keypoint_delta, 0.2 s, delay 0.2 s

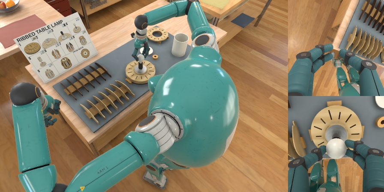R -2 790 864, -1 100 0, 72 1 69, 37, tips 0 -28 145, 12 26 146, -12 27 146. L -342 657 375, -9 96 28, 41 -22 89, 12, tips 0 15 146, 12 -14 147, -12 -14 147. Base. Camera 953, 2 81 59, 100 -2 0

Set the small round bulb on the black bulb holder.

R500501501501500488498500511t500495500i500505500m500504500 L500500500498502497501500505t500500500i500500500m500500500
